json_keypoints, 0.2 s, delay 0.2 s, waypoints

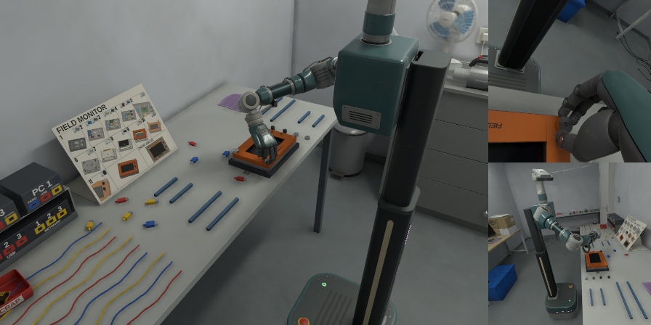R 385 -43 868, 1 0 -100, -89 45 0, 13, tips 15 33 124, 24 61 125, 6 60 125, -10 40 63, -21 39 58. Base. Camera -195 1072 1715, 43 -70 -57, -86 -51 -2
{"arm": {"points": [384.2, -42.6, 988.1, 399.5, -50.1, 868.2, 370.0, -35.3, 868.0], "thumb": [14.8, 32.7, 123.9], "index": [24.0, 61.3, 125.4], "middle": [5.8, 60.2, 124.9], "ring": [-10.0, 39.9, 63.4], "little": [-21.2, 38.8, 57.9]}, "base": [0.0, 0.0, 0.000]}

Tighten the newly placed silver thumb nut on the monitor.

{"arm": {"points": [383.2, -43.3, 988.7, 387.0, -53.7, 868.8, 379.8, -33.8, 868.7], "thumb": [16.9, 50.4, 118.1], "index": [21.8, 49.2, 121.7], "middle": [5.8, 52.3, 122.1], "ring": [-9.9, 39.8, 58.8], "little": [-20.1, 39.3, 55.4]}, "base": [0.0, -0.3, 0.000]}
